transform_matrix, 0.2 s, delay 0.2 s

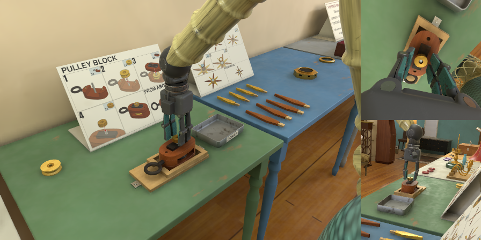R 618 -275 102, 0 0 -100, -100 5 0, 41. Camera 202 311 569, 49 -71 -50, -83 -56 -1
matrix: -0.047 -0.999 -0.002 0.618 -0.999 0.047 0.000 -0.275 0.000 0.002 -1.000 0.102; gripper: 0.041

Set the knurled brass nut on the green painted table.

matrix: -0.619 -0.785 -0.008 0.618 -0.785 0.619 0.002 -0.274 0.003 0.007 -1.000 0.102
